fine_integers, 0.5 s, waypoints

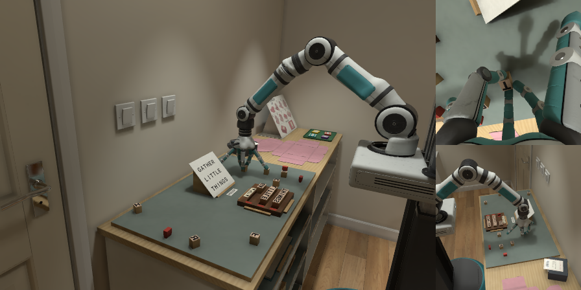R 639 -73 62, -1 0 -100, 31 -95 0, 22, tips 0 -19 147, 110 -36 132, 10 13 146, -12 18 147, -110 -36 132. Base. Camera 133 1141 566, 45 -84 -30, -88 -48 3
63882,-7286,6245,31020,4876,-95,2182,0,-1900,14693,11026,-3562,13171,977,1319,14569,-1176,1777,14733,-10990,-3583,13196,0,0,0

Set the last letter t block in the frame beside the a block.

60772,-3209,13437,29911,9980,-524,678,0,-1589,14562,10940,-3552,13261,936,1338,14631,-1012,1370,14569,-10911,-3577,13279,0,10,0
